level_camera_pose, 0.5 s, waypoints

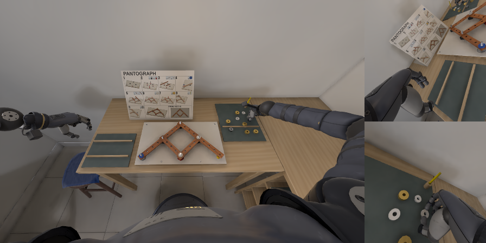R 443 627 510, 0 100 0, 38 0 92, 8, tips 18 30 107, 18 62 108, 6 44 65, -10 40 58, -21 40 53. L -475 489 311, 0 100 0, -56 0 -83, 41, tips 15 -19 124, 24 -75 125, 6 -75 125, -10 -40 65, -21 -39 59. Base. Head -9 53. Camera 641, 0 80 61, 100 0 0
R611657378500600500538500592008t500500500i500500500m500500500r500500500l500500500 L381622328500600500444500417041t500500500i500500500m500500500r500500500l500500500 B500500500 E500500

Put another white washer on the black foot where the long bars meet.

R601638376500600500538500592000t500505497i501494497m500501498r500501499l500501499 Ll500499499
